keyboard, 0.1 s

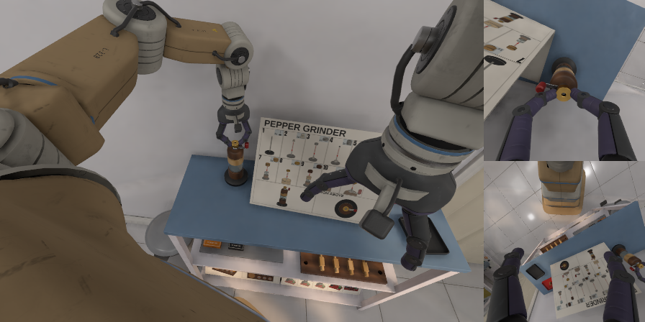R 155 297 140, 0 100 0, -75 0 66, 126, tips 0 -74 146, 0 74 147. L -24 517 524, 0 100 0, -98 0 -22, 17, tips 0 16 145, 0 -18 146. Base. Head 41 49. Camera 703, 0 76 65, 100 0 0

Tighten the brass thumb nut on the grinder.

L> f1 e7 x15
